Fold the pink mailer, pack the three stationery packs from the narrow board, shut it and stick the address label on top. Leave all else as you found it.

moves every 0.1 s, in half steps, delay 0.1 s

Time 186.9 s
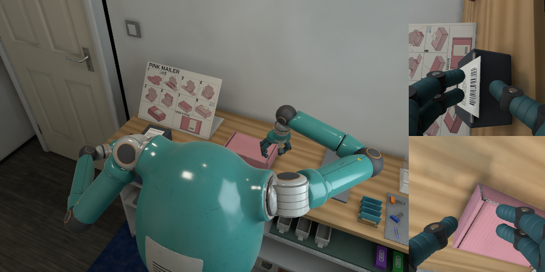C540 R567731495496598522400496501040t500471645i512528647m488528647e623684432 L425745523578529555487594469025t500522645i512479646m488479646e390734418

L511502528t500498500i500501500m500501500
L505500515t500494498i500504499m500504499
Lt500499500i500501500m500501500
L500500500t500496499i500503499m500503499
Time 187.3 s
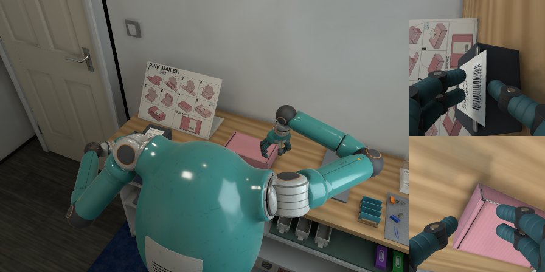C540 R567731495496598522400496501040t500471645i512528647m488528647e623684432 L428746529578530555487594468021t500519645i512481646m488481646e390736423

Lt500501501i500499501m500499501
Lt500497500i500502500m500502500
Lt500498501i500503501m500503501
Lt500497501
Lt500497501i500504501m500504501
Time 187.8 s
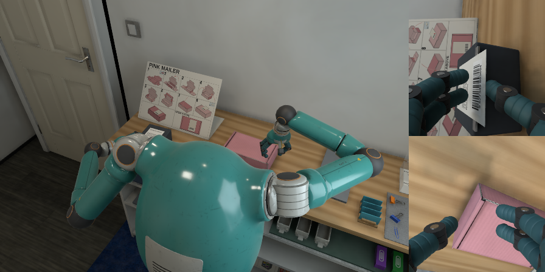C540 R567731495496598522400496501040t500471645i512528647m488528647e623684432 L428746529578530555487594468014t500516645i512484646m488484646e390736423

Lt500496500i500505500m500505500
Lt500495500i500506500m500506500
Lt500495500i500506500m500506500
Lt500496500i500506500m500506500
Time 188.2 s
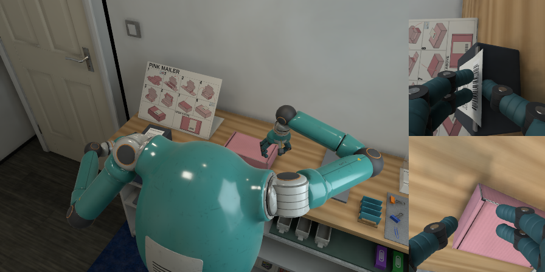C540 R567731495496598522400496501040t500471645i512528647m488528647e623684432 L428746529578530555487594468004t500511645i512490647m488489647e390736423

Lt500495500i500506500m500506500
Lt500498499i500502499m500503499
Lt500494497i500504497m500505497
Lt500490494i500506496m500508495
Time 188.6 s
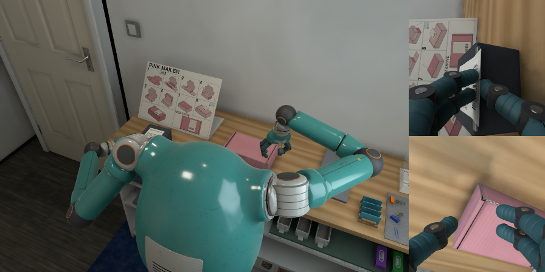C540 R567731495496598522400496501040t500471645i512528647m488528647e623684432 L428746529578530555487594468000t500509646i512494647m488492648e390736423

L500500500
L500496500i500507497m500509496
L499484498t500491496
L498468496
